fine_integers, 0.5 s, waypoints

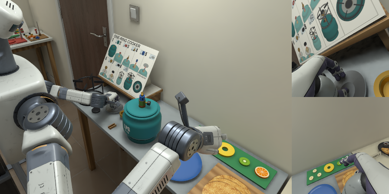R 422 -483 339, 45 54 -71, 77 -64 0, 96, tips 15 -12 123, 24 104 125, 6 106 126, -10 40 66, -21 39 60. L 571 188 22, 32 18 -93, -81 -46 -37, 23, tips 15 -29 124, 24 -67 125, 6 -66 125, -10 -40 66, -22 -40 60. Base. Camera -55 -733 820, 58 60 -56, 73 -69 2
42191,-48279,33911,-23950,-11212,-9874,9600,1468,-1189,12288,2357,10386,12495,594,10612,12553,-960,3991,6607,-2103,3889,5989,57086,18808,2190,-24217,14037,-2732,2274,1520,-2884,12416,2377,-6677,12549,650,-6638,12531,-967,-4044,6588,-2162,-3952,5960,0,0,0

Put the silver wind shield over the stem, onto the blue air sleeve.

42196,-48298,33898,-23950,-11212,-9880,9600,1471,-1198,12285,2375,10555,12429,637,10687,12585,-964,3982,6598,-2080,3885,5993,48926,15380,2080,-24209,14037,-2717,2545,1527,-2602,12488,2397,-6630,12474,658,-6592,12547,-969,-4058,6589,-2146,-3954,5952,1,12,-1
